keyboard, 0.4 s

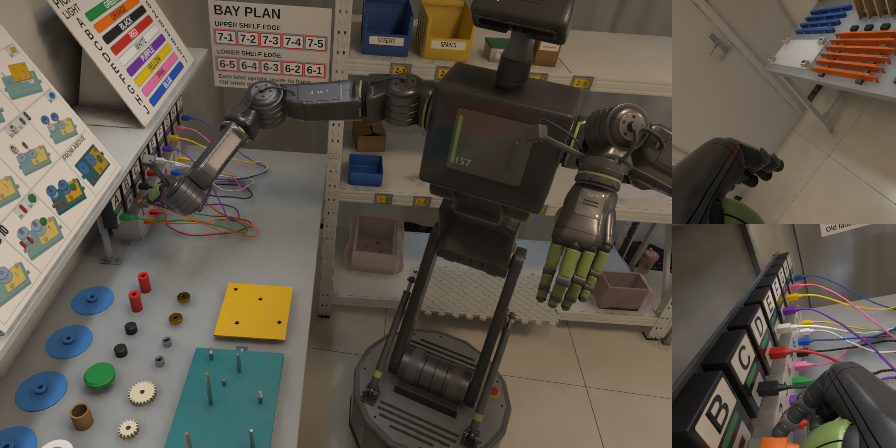R -419 758 1073, -76 63 15, 20 1 98, 2, tips 14 35 125, 16 59 126, 7 45 63, -10 43 56, -22 42 51. L 354 516 597, 0 100 0, 44 0 90, 96, tips 15 12 123, 21 -106 124, 4 -106 125, -13 -107 122, -28 -104 102. Base. Camera 889, 3 60 80, 100 -6 0

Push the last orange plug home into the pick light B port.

R> a2 x1
